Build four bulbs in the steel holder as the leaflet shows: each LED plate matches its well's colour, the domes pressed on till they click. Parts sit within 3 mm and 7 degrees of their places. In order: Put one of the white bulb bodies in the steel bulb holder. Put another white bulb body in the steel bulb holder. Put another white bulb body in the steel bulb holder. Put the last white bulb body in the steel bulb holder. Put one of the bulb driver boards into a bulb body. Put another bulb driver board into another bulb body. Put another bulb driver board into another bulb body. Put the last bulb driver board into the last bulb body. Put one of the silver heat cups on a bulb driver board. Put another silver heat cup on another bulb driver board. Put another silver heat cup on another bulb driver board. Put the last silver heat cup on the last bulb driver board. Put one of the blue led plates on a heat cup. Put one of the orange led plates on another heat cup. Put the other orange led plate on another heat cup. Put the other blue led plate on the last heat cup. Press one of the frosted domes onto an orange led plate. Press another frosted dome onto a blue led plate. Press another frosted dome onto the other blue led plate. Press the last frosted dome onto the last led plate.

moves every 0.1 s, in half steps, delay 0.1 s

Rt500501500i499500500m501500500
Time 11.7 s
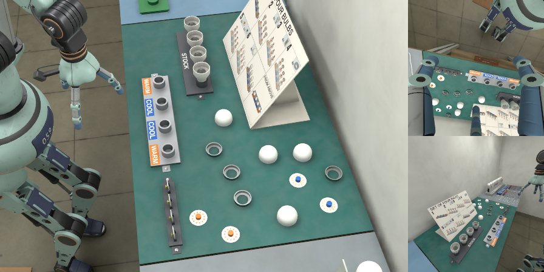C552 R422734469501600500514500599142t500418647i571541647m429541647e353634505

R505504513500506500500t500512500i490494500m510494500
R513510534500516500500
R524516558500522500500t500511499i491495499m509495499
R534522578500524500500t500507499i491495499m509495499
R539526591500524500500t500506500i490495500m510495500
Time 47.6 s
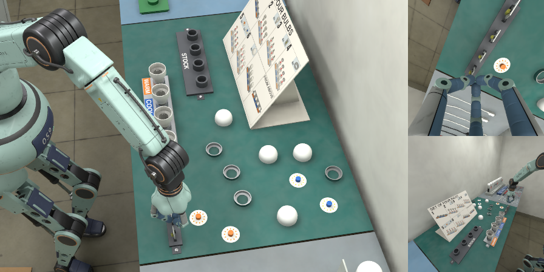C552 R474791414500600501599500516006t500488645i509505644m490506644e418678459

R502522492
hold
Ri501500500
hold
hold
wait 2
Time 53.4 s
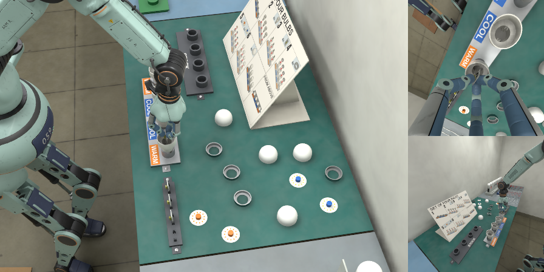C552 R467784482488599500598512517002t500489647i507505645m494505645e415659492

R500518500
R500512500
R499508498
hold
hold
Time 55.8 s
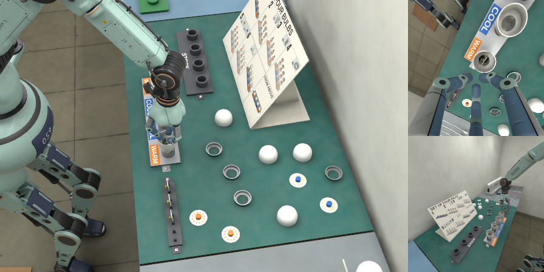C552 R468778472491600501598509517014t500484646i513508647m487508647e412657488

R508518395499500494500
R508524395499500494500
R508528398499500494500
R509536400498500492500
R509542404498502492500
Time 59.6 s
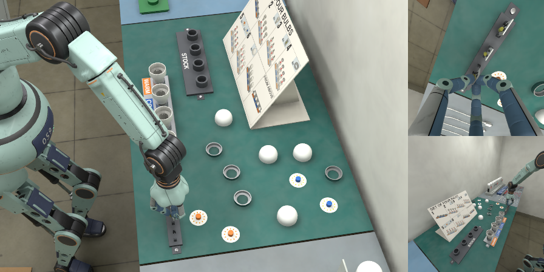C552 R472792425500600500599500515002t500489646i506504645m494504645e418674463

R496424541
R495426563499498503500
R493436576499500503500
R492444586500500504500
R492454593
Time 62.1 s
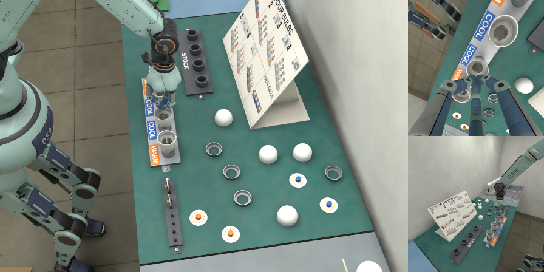C552 R464780505491600498598509516000t500493647i506504648m494504647e410655502

R519506468508500493500t500501498i497498497m503498497
R525510455509500492500t500490499i508504499m492504499
R527512452508502493500t500480499i518510499m482510499
R519520468508502493500t500479500i519511500m481511500
R507526489508500493500
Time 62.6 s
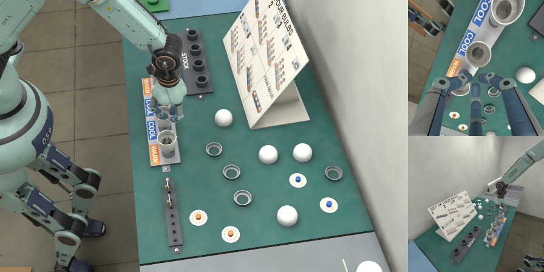C552 R470782496496600505599503515021t500479647i515509646m484509646e412657497

R501518497507500496500
Ri503502500m497502500
R500500500
hold
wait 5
R498514501
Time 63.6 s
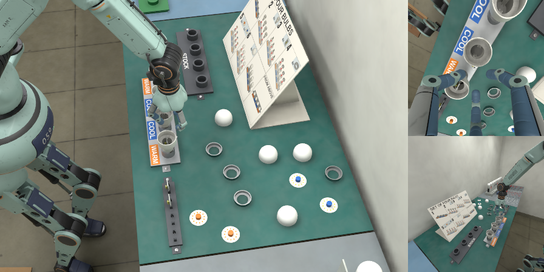C552 R470785495499600509599500515045t500470647i526515647m474515646e414658495

R499528503
R500538504
R500544504
R499544503
R498544504
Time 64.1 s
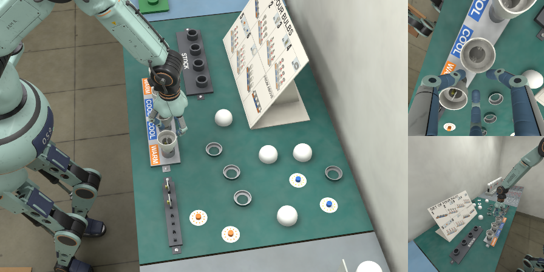C552 R470793496498600509599500515045t500470647i526515647m474515646e418662495

R499538505
R500532504
R499526503
R498520501
R498512501
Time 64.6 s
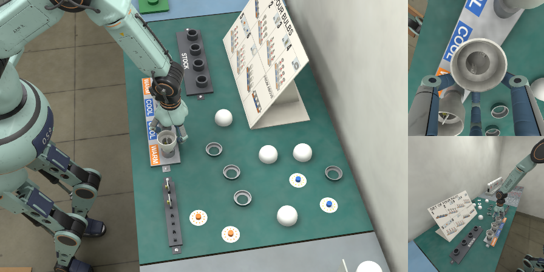C552 R470803497498600509599500515045t500470647i526515647m474515646e423668495

R500506500
R505504501
R510502501
R513500502
R515500503
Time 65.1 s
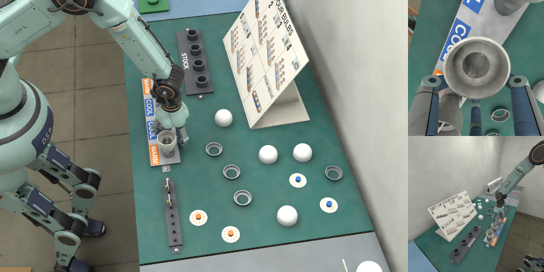C552 R471805497499600509599500515044t500470647i526515647m474515646e425670495

R518500503
R518500503
R517500502
R517500502
R517500502
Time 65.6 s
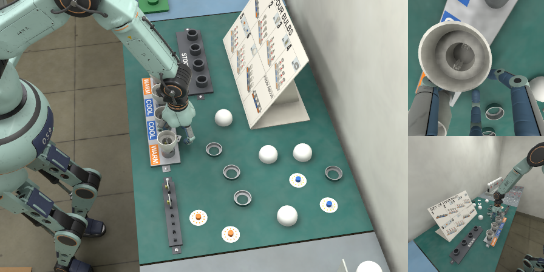C552 R476805498498600509599500515044t500469647i526515647m474515646e427672496

R515500503
R515500503
R513502502
R513504502
R513504502
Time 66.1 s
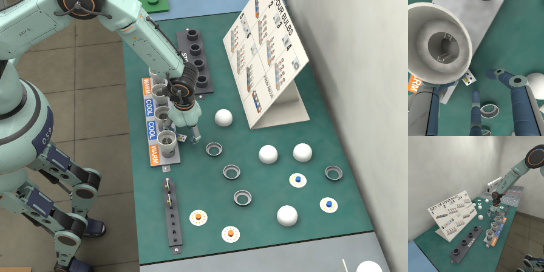C552 R480805498498600509599500515044t500469647i526515647m474515646e428674496

R510508501
R508510502499500498500
R508508502
R511508503
R515508505
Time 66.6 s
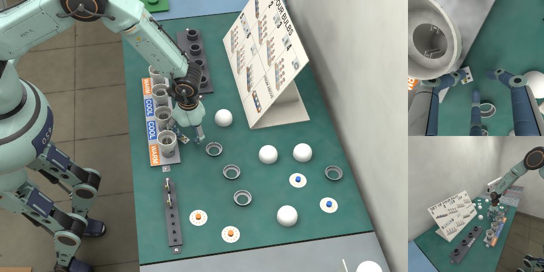C552 R482806499498600508599500515044t500469646i526515647m474515646e429676496

R517510506
R517506506
R516500504
R514500504
R512500505
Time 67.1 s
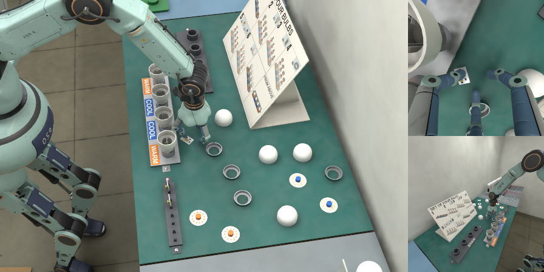C552 R487807500499600508599500515044t500469647i526515647m474515646e431679497

R511498503
R508498502
R503496501
R498490501
R497480499
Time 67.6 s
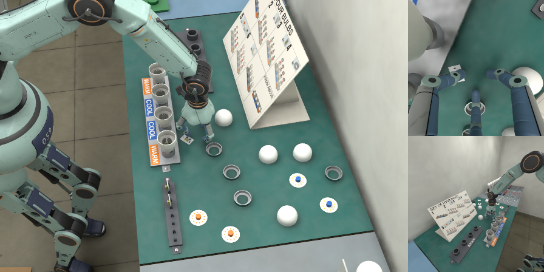C552 R489806501499600509599500515044t500469647i526515647m474515646e431680497

R496472498
R495466499
R495464499
R497476499
hold
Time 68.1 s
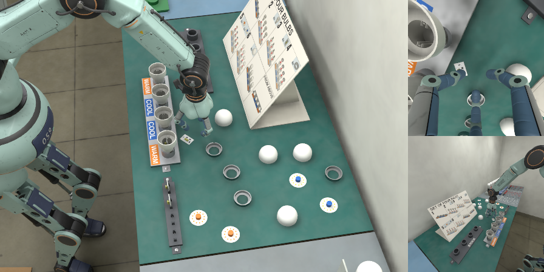C552 R488799501499600509599500515044t500469647i526515647m474515646e428674497

hold
hold
hold
hold
hold
R492506479496502498500
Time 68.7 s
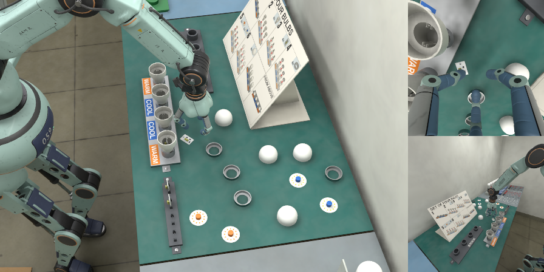C552 R488798501499600509599500515044t500469647i526515647m474515646e427673497

R486514460493506492500
R485522467494508490500
R490526483494508490500
R495526491492508491500
R496522498493508492500
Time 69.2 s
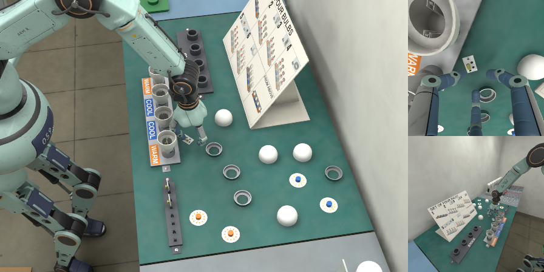C552 R485804493508600502599492509044t500469647i526515647m474515646e427673496

R498518501497504495500
R500516500
R500512500
hold
R502502503
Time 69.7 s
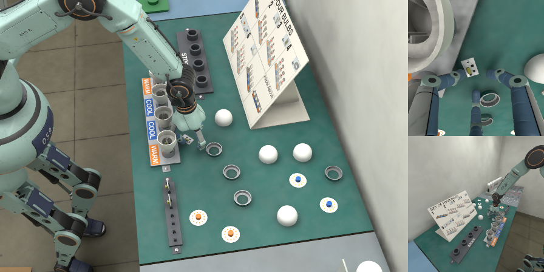C552 R485807493510600501599490507044t500469647i526515647m474515646e428674496

R506502506
R507500508
R506500510
R508500514
R509500516
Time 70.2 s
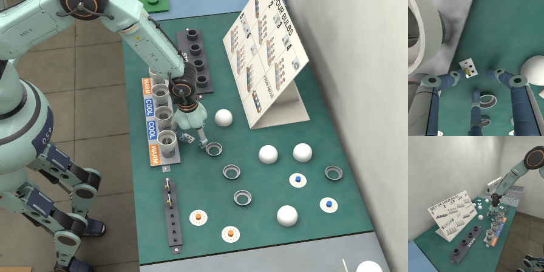C552 R487807495510600501599490507044t500469647i526515647m474515646e429675497

R511500515
R511500515
R509500516
R509500516
R512500516
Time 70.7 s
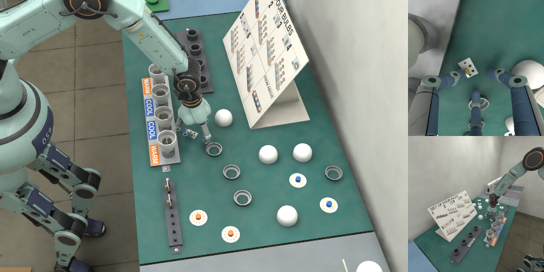C552 R489807500510600501599490507044t500469647i526515647m474515646e430676499

R512500516
R509500516
R509500516
R508500514
R507500512
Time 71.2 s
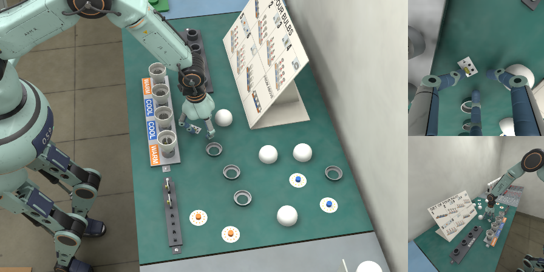C552 R492807504510600501599490507044t500469647i526515647m474515646e430678502

R508500509
R507500508
R501496502
R498490497
R496480493
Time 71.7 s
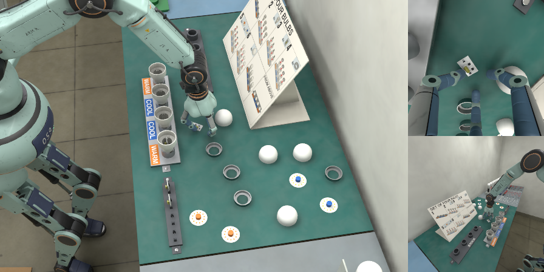C552 R493807506510600501599490507044t500469647i526515647m474515646e431679503

R493472492
R493464492
R493460492
R495474496
R499492498
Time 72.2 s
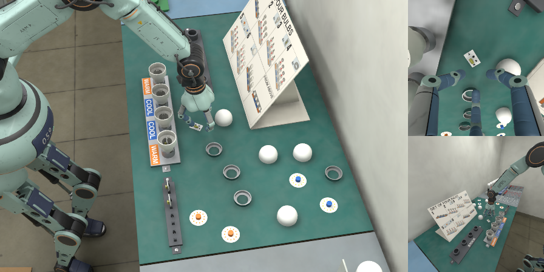C552 R492798504510599501599490507044t500469647i526515647m474515646e427672502

hold
hold
hold
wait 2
R500500500500484500500
R500500500498468501500
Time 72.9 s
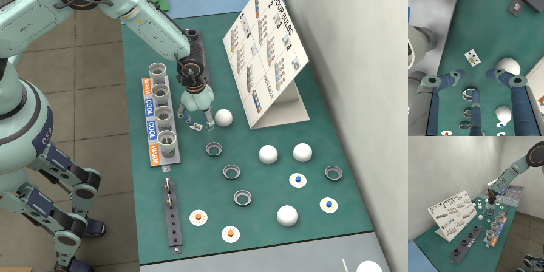C552 R492798504510600501599490507044t500469647i526515647m474515646e426672501

R500500500497464499500
R499500503497462499500
R499500503498462501500
R501500502498462501500
R500502500498462501500
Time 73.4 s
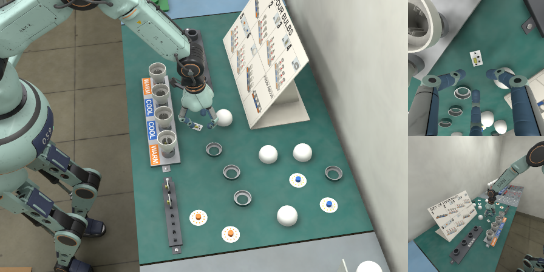C552 R491798504509600502591491540044t500469647i526515647m474515646e426672501

R498502501498462501500
R499500503498462501500
R499500503498462501500
R499500503498462501500
R499500503497462499500
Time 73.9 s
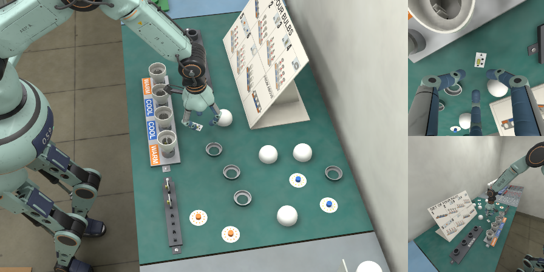C552 R491798505507600503571492570044t500469647i526515647m474515646e427672501

R499500503497464499500
R499500503498462501500
R499502503498462501500
R499502503500464500500
R499500503498462501500
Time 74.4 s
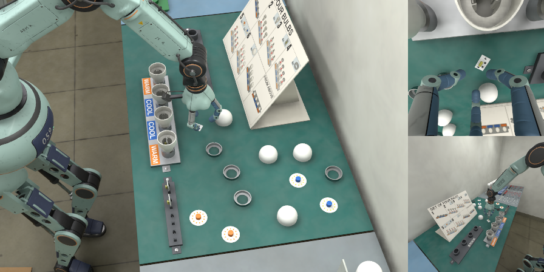C552 R491798505506600504541494591044t500469647i526515647m474515646e427673501

R499500503498462501500
R498500504498464501500
R499500503498464501500
R499500503497462499500
R498502501497462499500
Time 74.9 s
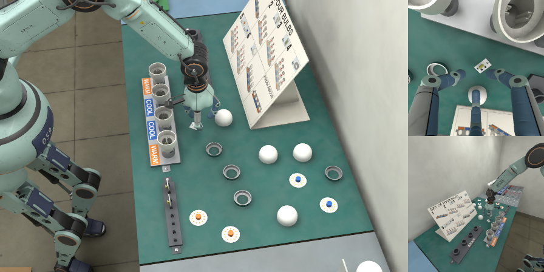C552 R491798506504600504506496600044t500469647i526515647m474515646e427673502

R499500503498462501500
R499500503498462501500
R499500503498462501500
R499500503498464501500
R501500502500462500500
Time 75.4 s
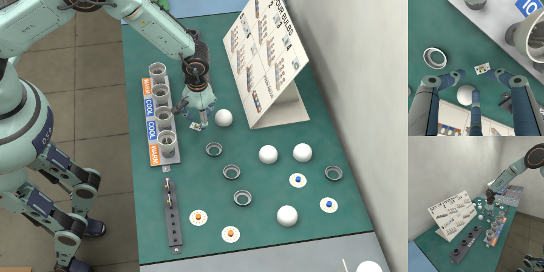C552 R490798507502600503470498595044t500469647i526515647m474515646e428674502

R501500502500462500500
R498500501497462499500
R498500501497464499500
R499500503498464501500
R501500502498462501500
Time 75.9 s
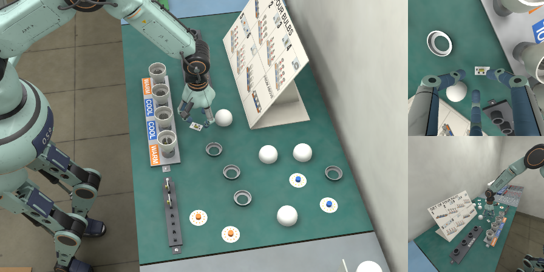C552 R490798507501600502438499578044t500469647i526515647m474515646e428674503

R501500502498462501500
R498502501498462501500
R498502501498462501500
R499500503498466501500
R501500502500480500500
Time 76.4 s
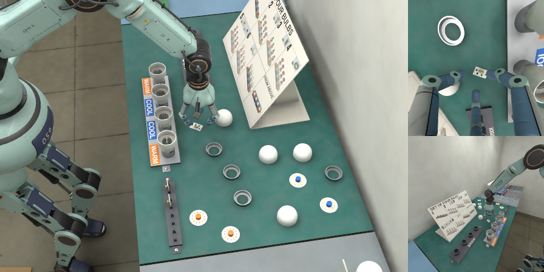C552 R490798508500600501414499551044t500469647i526515647m474515646e428675503

R500500500500492500500
hold
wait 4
Rt500498501i502501501m498502501
Rt500485504i513508504m487508504
Rt500467504i529517504m471517504
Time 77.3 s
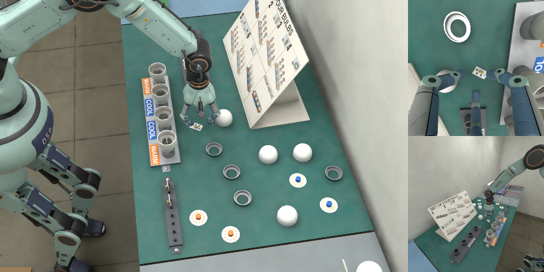C552 R490798508500600500409500542045t500469647i526515647m473515647e428675504

Rt500459500i538522500m462522500
Rt500464496i533519496m467519496
Rt500478495
hold
hold
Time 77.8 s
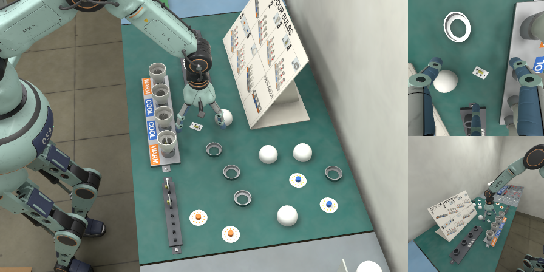C552 R490798508500600500409500542141t500421647i568539648m432539648e428675504

Rt500499500
hold
hold
Rt500513500i490494500m510494500
hold
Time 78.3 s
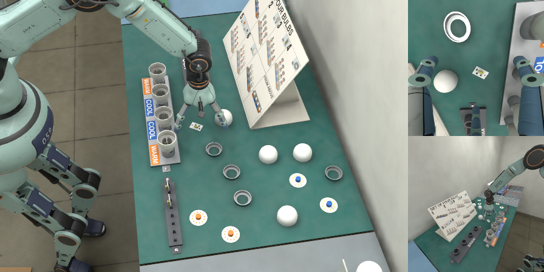C552 R490798508500600500409500542142t500418647i570541647m430541647e428675504

Rt500511500i491494500m510494500
Rt500507499i491495499m509494499
Rt500506500i491495500m510494500
Rt500505500i490495500m510494500
Rt500506500i490494500m511494500
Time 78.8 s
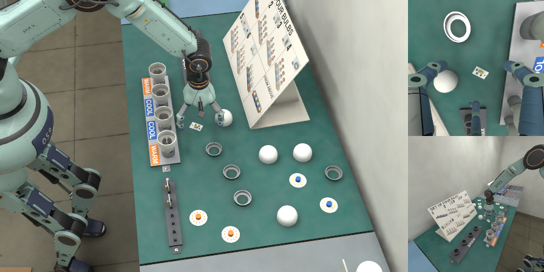C552 R490798508500600500409500542110t500435647i554531647m447531647e428675504

Rt500507500i490494500m510494500
Rt500508500i490494500m510494500
Rt500508500i490494498m511494496
Rt500508500i490494494m510494493
Rt500509500i490494490m511494488
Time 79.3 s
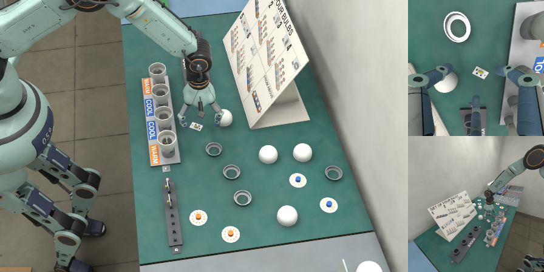C552 R490798508500600500409500542079t500446647i539523646m462522645e428675504

Rt500509500i489494488m510494489
Rt500512494i491495491m504498494
Rt500512490i497498495m503498497
Rt500512487i498499498m502499499
Rt500510492m499500500
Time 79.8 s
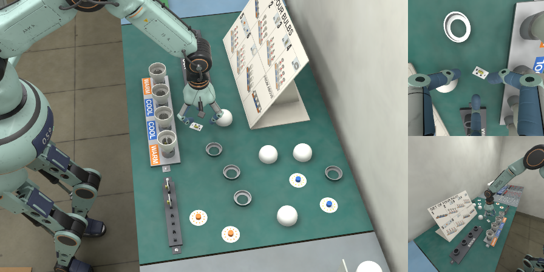C552 R490798508500600500409500542049t500463639i526515633m473516633e428675504

Rt500504500i495497498m503498498
Rt500496504i499499500m501499500
Rt500499499
Rt500503496
Rt500503497i498499500m503499499
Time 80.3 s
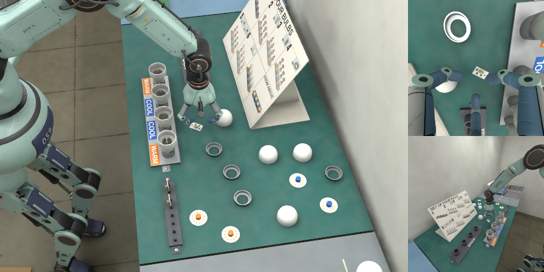C552 R490798508500600500409500542043t500468635i525514632m475514633e428675504

Rt500505497i493496497m508496496
Rt500502498i498499499m502499499
Rt500501499i503502501m498501501
hold
hold
hold
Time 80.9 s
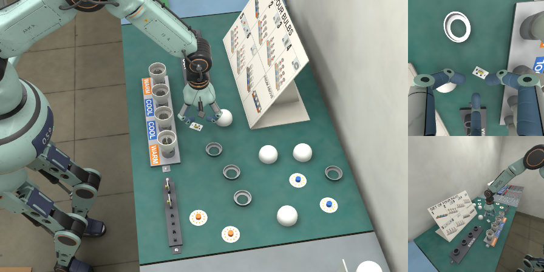C552 R490798508500600500409500542039t500471632i524514632m477514632e428675504

hold
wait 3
R503518498
R506534499499500498500
R509538499
R507532500
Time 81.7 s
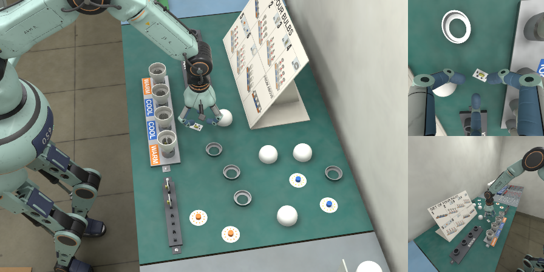C552 R491802508500600500409500542041t500471632i525515633m476514632e430677504

R502520499
hold
hold
hold
R500508500
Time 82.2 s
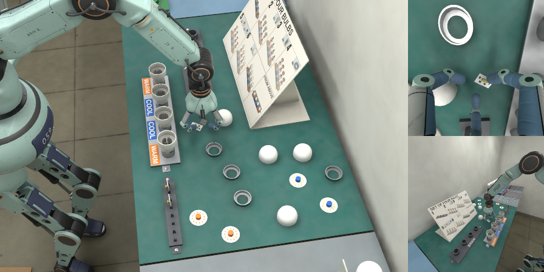C552 R492806508500600500409500542041t500471632i525515633m476514632e432681504

R500518500
R500520500
R500514500
R500508500
hold
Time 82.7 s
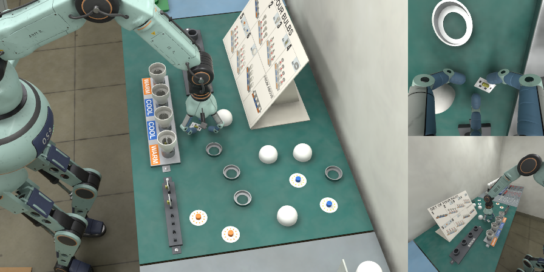C552 R492810508500600500409500542041t500471632i525515633m476514632e434683504

hold
hold
R500504500
R500508500
hold
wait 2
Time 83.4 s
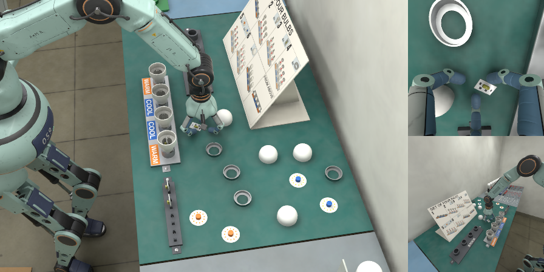C552 R492812508500600500409500542041t500471632i525515633m476514632e434684504

R499502503
hold
R500502500
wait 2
Rt500506500i495497500m504498500
Ri491495500
Ri496497500m504498500
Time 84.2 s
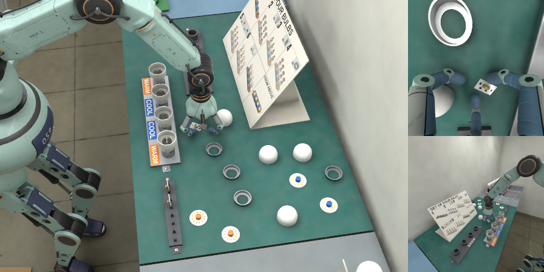C552 R492812508500600500409500542040t500472632i525514633m476514632e434684504

Rt500503500i496497500m504498500
Ri497498500m504498500
Rt500502500m504498500
Rt500500501i499500500m500499500
Rt500500499i497499498m503498498
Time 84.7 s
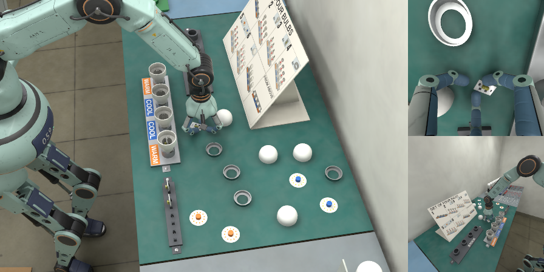C552 R492812508500600500409500542027t500478632i518510633m481511633e434684504

Rt500501498i495498497m504498497
hold
hold
R500502500
hold
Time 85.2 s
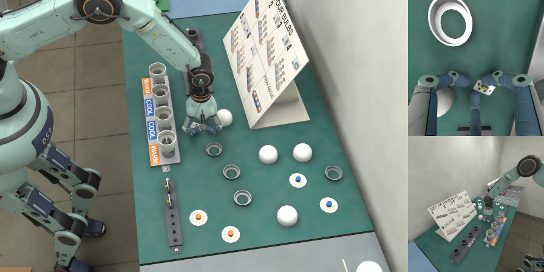C552 R492812508500600500409500542025t500479631i518509632m481509632e434684504

R500502500
Rm505499498
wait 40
R500500500
hold
hold
R500498500
R500494500
R500490500
R500488500
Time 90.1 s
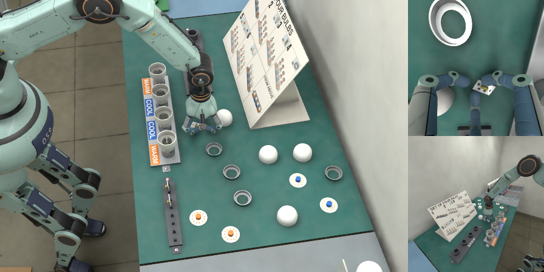C552 R491811508500600500409500542025t500480631i518509632m481509632e434683504

R500484500
R500482500
R500480500
R500480500
R500486500
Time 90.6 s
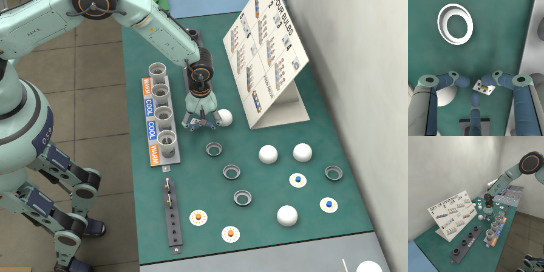C552 R492806508501600500409501542025t500480631i518509632m481509632e432681504

hold
hold
hold
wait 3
R500488500500508500500
R500472500500518500500
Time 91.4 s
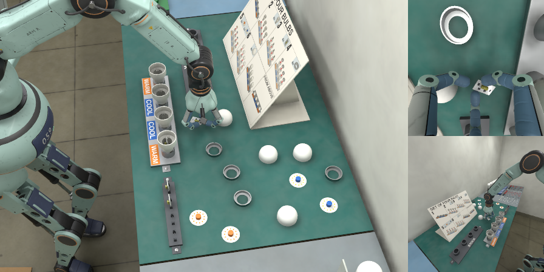C552 R491805508500600500410500543025t500480631i518509632m481509632e431680504

R500462500500526500500
R500460500500536500500
R500474500500552500500
R500492500500568500500
R500500500500586500500
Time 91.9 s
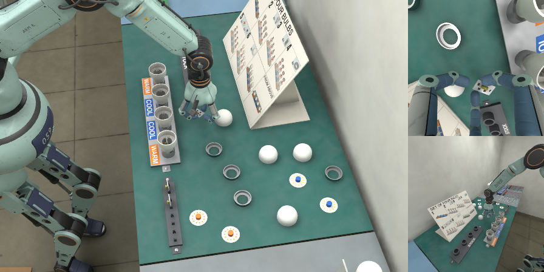C552 R491797508501600500432501573025t500480631i518509632m481509632e428674504

R503500501500600500500
R500500500500606500500
R500500500500608500500
R500500500500608500500
R500500500500608500500
